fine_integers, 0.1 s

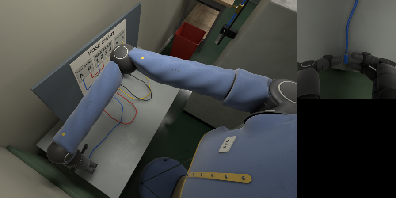R 628 233 25, -1 1 -100, -99 -14 1, 21, tips 0 -22 159, 15 21 160, -15 21 160. Base. Camera 383 207 1011, 13 -49 -86, -86 -49 15
62774,23339,2455,23758,-20534,-262,2080,0,-2226,15878,1517,2091,15973,-1517,2116,15987,0,0,0

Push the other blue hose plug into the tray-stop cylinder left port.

62795,23039,1740,23874,-20423,-205,2103,0,-2223,15880,1517,2161,15996,-1517,2158,15998,0,-2,2
